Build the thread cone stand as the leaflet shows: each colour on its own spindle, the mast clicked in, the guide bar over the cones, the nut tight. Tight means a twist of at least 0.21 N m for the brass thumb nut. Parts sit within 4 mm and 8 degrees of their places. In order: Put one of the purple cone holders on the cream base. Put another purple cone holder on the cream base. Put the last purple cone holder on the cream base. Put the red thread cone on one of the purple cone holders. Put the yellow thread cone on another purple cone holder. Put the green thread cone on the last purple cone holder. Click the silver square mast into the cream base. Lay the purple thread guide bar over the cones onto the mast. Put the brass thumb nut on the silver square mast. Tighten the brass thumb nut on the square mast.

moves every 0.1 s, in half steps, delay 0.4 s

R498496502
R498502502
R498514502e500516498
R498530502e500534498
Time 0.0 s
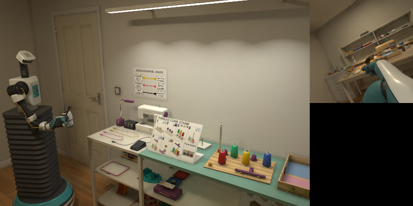C515 R319658683550528418425465443096t515488623i521606624m504606625r487607622l472604602e240678745

R498544502e500548498
R500550502e500550498
R500548502e500548498
R500542502e500546498
R498534502e502544500
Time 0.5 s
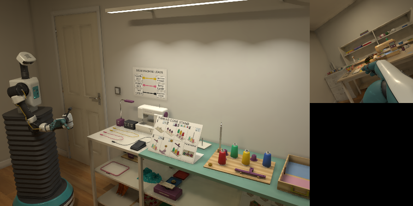C515 R319663683550528418426465443096t515488623i521606624m504606625r487607622l472604602e240681745

R498536502e502546500
R498540502e502548500
R498538502e502548500
R498536502e502546500
R498534502e502546500
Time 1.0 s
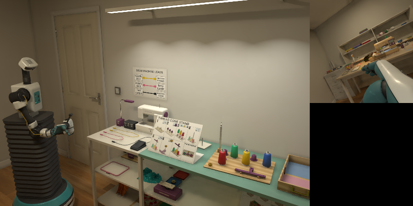C515 R319676683550528418426465443096t515488623i521606624m504606625r487607622l472604602e240693745

R498526502e506546501
Re506530499
hold
hold
hold
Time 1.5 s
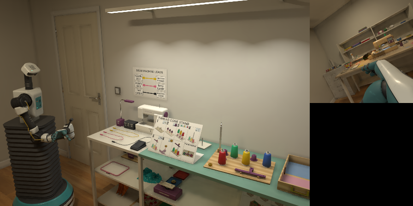C515 R319686683550528418426465443096t515488623i521606624m504606625r487607622l472604602e240706745

hold
hold
hold
R500498500
R502496498499498504500
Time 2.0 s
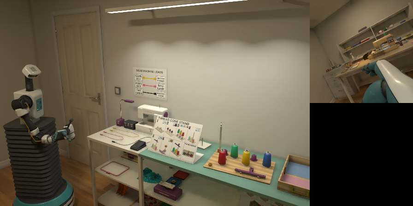C515 R319687683550528418425465443096t515488623i521606624m504606625r487607622l472604602e241709746

R502496491496496509500
R503496485494494511500
R506496480493494516500
R509494476492492520500
R512492471491492524500
R512492467488490529500
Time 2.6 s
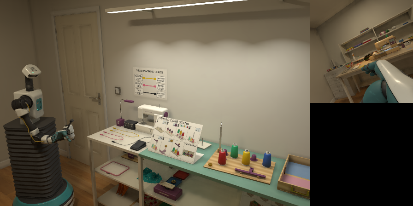C515 R320687681550529418428461442096t515488623i521606624m504606625r487607622l472604602e241709744

R513490463486488531500
R514488458483488536500
R515484454481488539500
R515484452478488543500
R514482450475488546500
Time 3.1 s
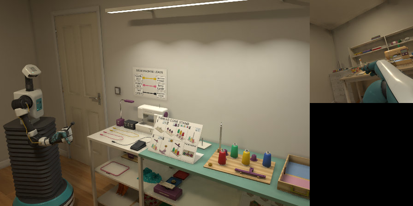C515 R323686673550532419443442442096t515488623i521606624m504606625r487607622l472604602e239710736

R516476446472490551500
R515474444470490553500
R513468444466490556500
R511466445463492559500
R511460445459494559500
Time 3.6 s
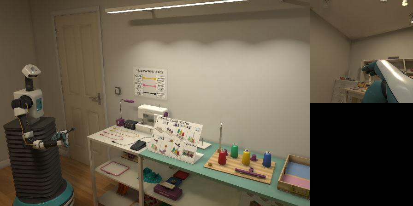C515 R327683660545535418476416451096t515488623i521606624m504606625r487607622l472604602e235709721

R511456443455494562500
R509452443452494565500
R507448445448496564500
R506442450446498564500
R507434454442498565500
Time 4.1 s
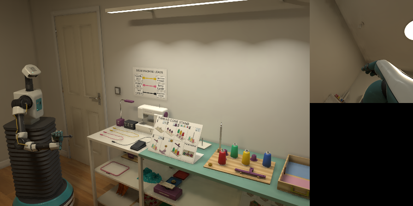C515 R331674644534527410527406482096t515488623i521606624m504606625r487607622l472604602e231702702

R508428460437498564500
R507426464434498565500
R506424468431498563500
R507420476429498561500
R509418484428498559500
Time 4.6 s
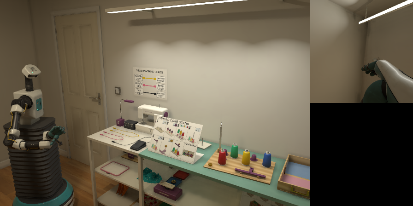C515 R333659630528499404576439523096t515488623i521606624m504606625r487607622l472604602e224688682

R508416490424498558500
R508418498422496557500
R509420506420494557500
R510422510417494556500
R509430513417494554500
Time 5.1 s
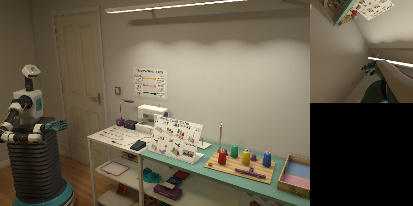C515 R336638623542459419590510541096t515488623i521606624m504606625r487607622l472604602e218666666

R507436515415492556500e496422493
R503444514417490556500
R498450511415490556500
R491454508417490556500
R484458503421490555500
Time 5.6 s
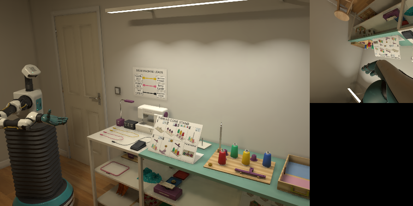C515 R340621625568441457570569517096t515488623i521606624m504606625r487607622l472604602e214638658

R480462500425490554500
R475466497429490553500
R473466495433490554500
R468466494439490553500
R464464493445492550500
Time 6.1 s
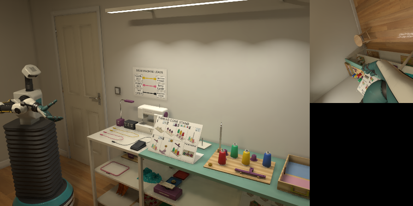C515 R340610628596473504526585454096t515488623i521606624m504606625r487607622l472604602e213615659

R462464493451492549500
R462464493454494546500
R460464496460494543500
R461464498465494540500
R463466499471496537500
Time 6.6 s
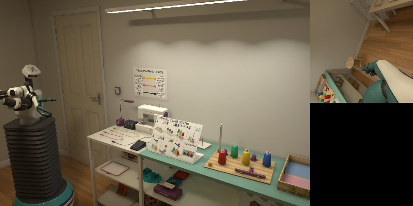C515 R332604626596525514499552415096t515488623i521606624m504606625r487607622l472604602e212596665

R465468499474498534500
R470470502477498529500
R472472502481498526500
R474474503484498522500
R478480504488498519500
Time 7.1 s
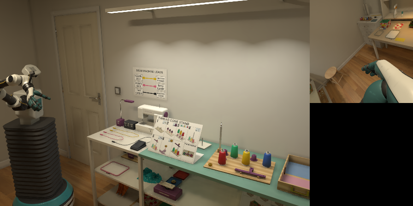C515 R321597624579561504490519402096t515488623i521606624m504606625r487607622l472604602e213584672

R484482503491500514500
R490488502494500509500
R495492503
hold
hold
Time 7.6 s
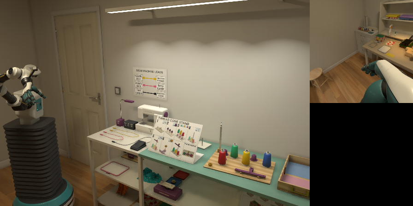C515 R314592624565576495490502401096t515488623i521606624m504606625r487607622l472604602e213577677

hold
R499496504
hold
R497492507
hold
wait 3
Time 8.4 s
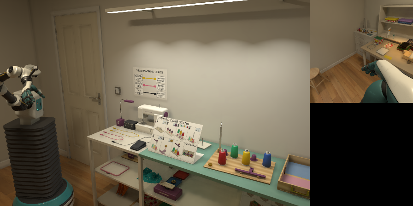C515 R313591624563578494490500401096t515488623i521606624m504606625r487607622l472604602e213576678

B500499501
B501497502
B502494504
B503490506
B505487507
B506484509
B506481511
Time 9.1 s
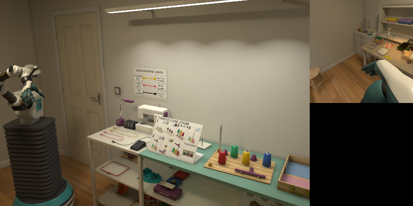C515 R313590624563578494490500401096t515488623i521606624m504606625r487607622l472604602e214575678

B507478514
R499496504 B509476515
B510473517
B511470518
B511467520
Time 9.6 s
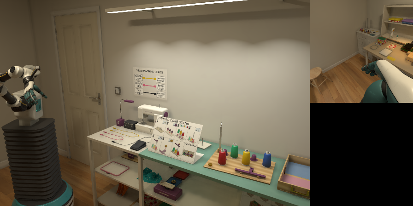C515 R320590619563578496493500400096t515488623i521606624m504606625r487607622l472604602e219576670

B512464522
B514462523
B515460524
B515457526
B516455528
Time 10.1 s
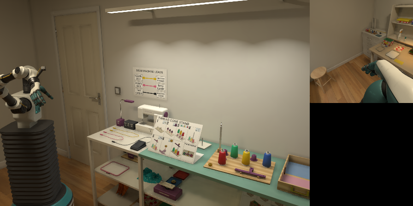C515 R335590611563578500500500400096t515488623i521606624m504606625r487607622l472604602e230576655

B517452529
B518450530
B519448532
B520447533
B520445533
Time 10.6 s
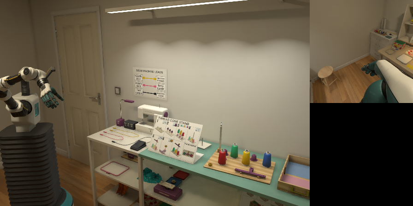C515 R358590600563578506509500400096t515488623i521606624m504606625r487607622l472604602e249576634

B521443535
B521442536
B522440536
B522439537
B523437538
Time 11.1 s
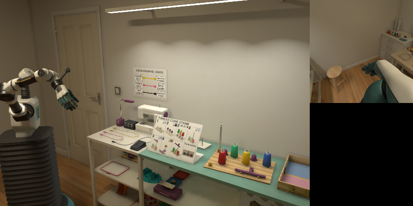C515 R384590590562578513520500402096t515488623i521606624m504606625r487607622l472604602e276575610

B524437539
B524436539
B524436540
B525435540
B524435539
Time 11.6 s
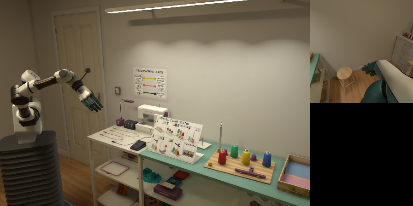C515 R423590582559578522535500406096t515488623i521606624m504606625r487607622l472604602e309575587

B525433540
B525434541
B524435540
B524435540
B524435540
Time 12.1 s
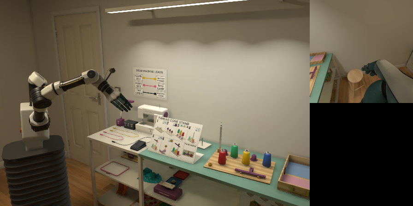C515 R462590580555578531548500412096t515488623i521606624m504606625r487607622l472604602e349575567

B524435540
B524435540
B524436539
B524437539
B523438538
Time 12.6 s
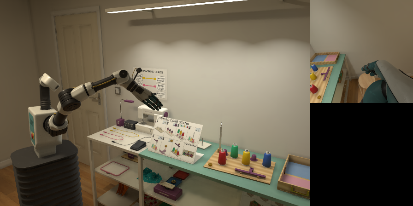C515 R501590584550578539561500421096t515488623i521606624m504606625r487607622l472604602e392575554

B523439537
B522441536
B521442535
B521444534
B520445534
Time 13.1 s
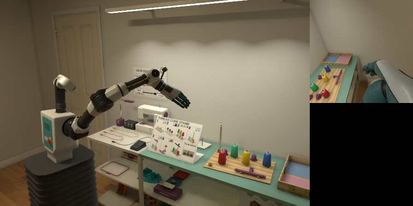C515 R539590594543578546572500431096t515488623i521606624m504606625r487607622l472604602e435575548

B520446533
B519448532
B518451530
B517453529
B516455527
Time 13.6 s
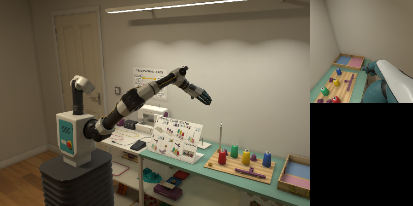C515 R571590607537578551581500441096t515488623i521606624m504606625r487607622l472604602e474575547

B515457526
B515459525
B514462523
B512465521
B511467520
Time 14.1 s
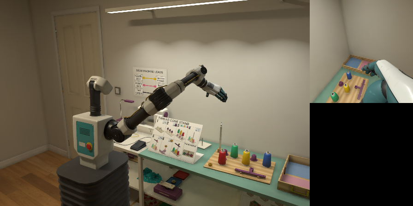C515 R597590621531578555587500451096t515488623i521606624m504606625r487607622l472604602e507575551

B511470518
B510473517
B508476515
B507478513
B507481511
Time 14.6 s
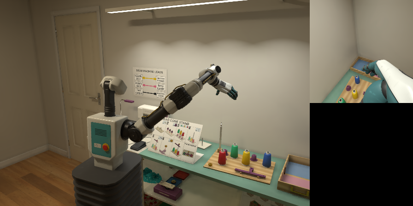C515 R616590635526578557591500459096t515488623i521606624m504606625r487607622l472604602e532575557

B505485509
B504487508
B503490506
B503494504
B501497502
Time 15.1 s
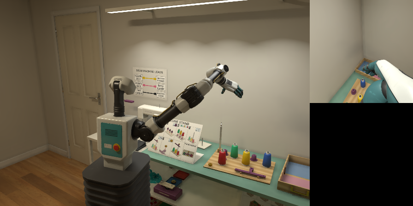C515 R627590643523578559593500464096t515488623i521606624m504606625r487607622l472604602e548575561

hold
hold
hold
hold
hold
